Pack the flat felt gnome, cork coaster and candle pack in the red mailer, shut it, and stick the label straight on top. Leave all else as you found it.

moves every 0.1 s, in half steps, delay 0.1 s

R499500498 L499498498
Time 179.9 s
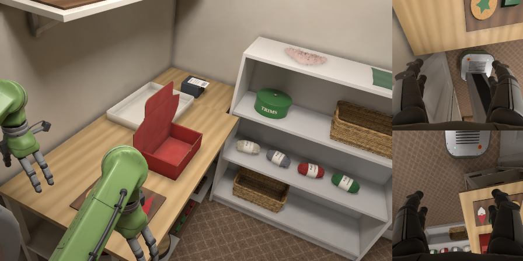C535 R478657351500600500418500557126t518426647i518574647m482574647r482426647e455609279 L398659405500600500582500443126t518574647i518426647m482426647r482574647e373614334

hold
Re500498500 L499500498e501512502
R499498498
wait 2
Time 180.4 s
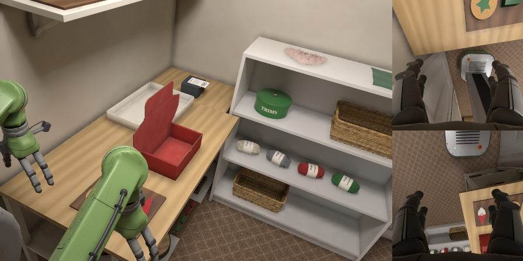C535 R478657351500600500418500557126t518426647i518574647m482574647r482426647e455609279 L398659405500600500582500443126t518574647i518426647m482426647r482574647e373616334

hold
hold
B501498502
B503494506
B505489511
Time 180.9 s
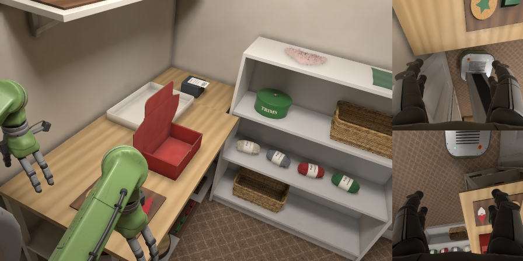C535 R478656352500600500417500556126t518426647i518574647m482574647r482426647e456609280 L398659405500600500582500443126t518574647i518426647m482426647r482574647e374616334

B506485515
B508481519
B510477522
B512474526
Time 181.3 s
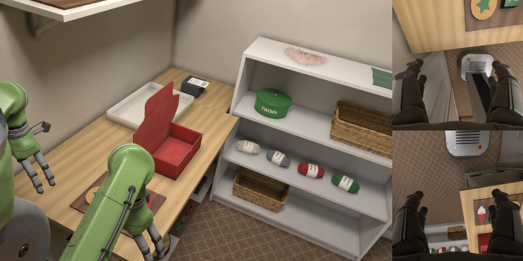C535 R482656354500600500415500552126t518426647i518574647m482574647r482426647e465609281 L400659403500600500585500447126t518574647i518426647m482426647r482574647e380616331

B513470530
B515466535
B517463538
B519460541
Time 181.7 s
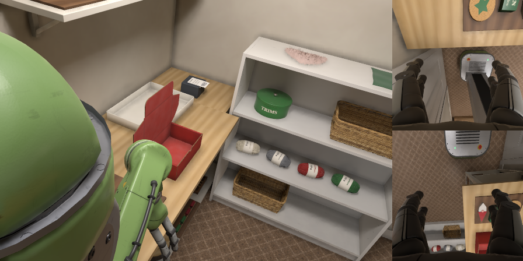C535 R490656358500600500410500544126t518426647i518574647m482574647r482426647e481609285 L404659400500600500590500456126t518574647i518426647m482426647r482574647e392616326

B520456544
B522453548
B523450550
B525448553
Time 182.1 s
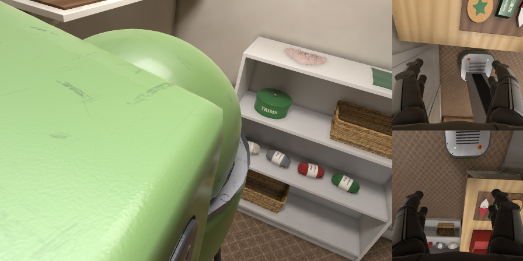C535 R501656367500600500405500531126t518426647i518574647m482574647r482426647e503609293 L410659396500600500595500468126t518574647i518426647m482426647r482574647e409616321

B526445556
B527443559
B528440561
B530439562
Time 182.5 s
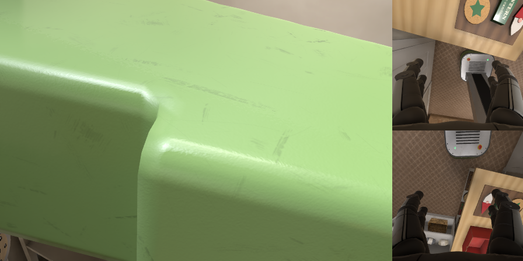C535 R513656379500600500401500514126t518426647i518574647m482574647r482426647e528609307 L418659392500600500599500485126t518574647i518426647m482426647r482574647e430616318

B531437564
B531436566
B532435568
B533434568
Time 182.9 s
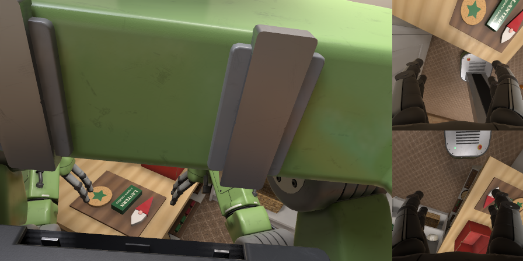C535 R524656395500600500400500495126t518426647i518574647m482574647r482426647e553609328 L429659389500600500600500505126t518574647i518426647m482426647r482574647e455616319

B533433569
B533432569
B533432570
B534432570
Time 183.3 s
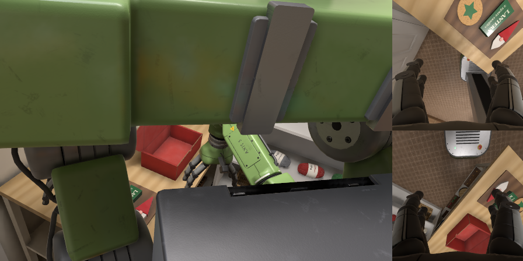C535 R533656417500600500404500472126t518426647i518574647m482574647r482426647e574609355 L441659389500600500596500528126t518574647i518426647m482426647r482574647e480616326

B533432570
B533433569
B533433569
B532434567
